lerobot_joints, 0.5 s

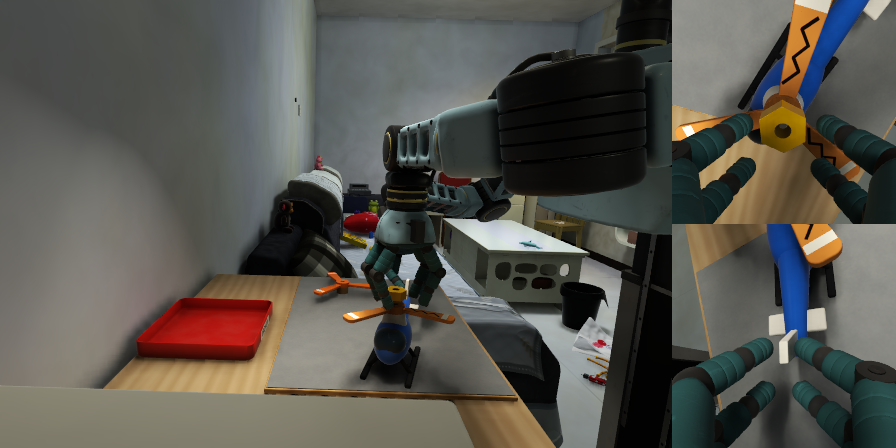R joints -11 50 -8 129 79 -79 62, 325 -155 853, -1 61 -79, 88 -36 -30, 14, tips 19 -15 131, 19 15 132, -19 14 131, -19 -15 131. L joints 81 22 -92 108 -99 88 -80, 381 11 897, 0 0 -100, -97 -23 0, 44, tips 18 30 131, 19 -29 131, -19 -29 131, -19 29 131. Torso joints 686. Base. Camera 516 612 1114, -5 -98 -18, -100 5 3
{"right_j1.pos": -10.6, "right_j2.pos": 50.3, "right_j3.pos": -8.3, "right_j4.pos": 129.4, "right_j5.pos": 78.5, "right_j6.pos": -78.8, "right_j7.pos": 61.7, "right_grip.pos": 13, "right_thumb_x.pos": 18.5, "right_thumb_y.pos": -15.0, "right_thumb_z.pos": 131.3, "right_index_x.pos": 18.6, "right_index_y.pos": 15.2, "right_index_z.pos": 131.6, "right_middle_x.pos": -18.6, "right_middle_y.pos": 14.2, "right_middle_z.pos": 131.3, "right_ring_x.pos": -18.6, "right_ring_y.pos": -14.6, "right_ring_z.pos": 131.2, "left_j1.pos": 81.2, "left_j2.pos": 22.0, "left_j3.pos": -91.6, "left_j4.pos": 107.9, "left_j5.pos": -99.3, "left_j6.pos": 88.0, "left_j7.pos": -80.2, "left_grip.pos": 39, "left_thumb_x.pos": 18.1, "left_thumb_y.pos": 30.3, "left_thumb_z.pos": 131.0, "left_index_x.pos": 18.6, "left_index_y.pos": -29.4, "left_index_z.pos": 130.9, "left_middle_x.pos": -18.6, "left_middle_y.pos": -29.5, "left_middle_z.pos": 130.8, "left_ring_x.pos": -18.6, "left_ring_y.pos": 28.6, "left_ring_z.pos": 130.5, "t1.pos": 686.3, "forward.pos": 0.0, "left.pos": 0.0, "turn_left.pos": 0.0}

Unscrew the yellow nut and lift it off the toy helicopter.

{"right_j1.pos": -10.6, "right_j2.pos": 50.3, "right_j3.pos": -8.3, "right_j4.pos": 129.4, "right_j5.pos": 78.5, "right_j6.pos": -78.8, "right_j7.pos": 61.7, "right_grip.pos": 12, "right_thumb_x.pos": 18.5, "right_thumb_y.pos": -15.1, "right_thumb_z.pos": 131.2, "right_index_x.pos": 18.6, "right_index_y.pos": 14.9, "right_index_z.pos": 131.6, "right_middle_x.pos": -18.6, "right_middle_y.pos": 14.3, "right_middle_z.pos": 131.4, "right_ring_x.pos": -18.6, "right_ring_y.pos": -15.0, "right_ring_z.pos": 131.3, "left_j1.pos": 81.2, "left_j2.pos": 22.3, "left_j3.pos": -91.3, "left_j4.pos": 108.2, "left_j5.pos": -99.2, "left_j6.pos": 88.3, "left_j7.pos": -78.3, "left_grip.pos": 22, "left_thumb_x.pos": 18.1, "left_thumb_y.pos": 18.3, "left_thumb_z.pos": 131.0, "left_index_x.pos": 18.6, "left_index_y.pos": -17.4, "left_index_z.pos": 130.9, "left_middle_x.pos": -18.6, "left_middle_y.pos": -17.5, "left_middle_z.pos": 130.8, "left_ring_x.pos": -18.6, "left_ring_y.pos": 17.6, "left_ring_z.pos": 130.5, "t1.pos": 686.3, "forward.pos": 0.0, "left.pos": -0.1, "turn_left.pos": 0.0}
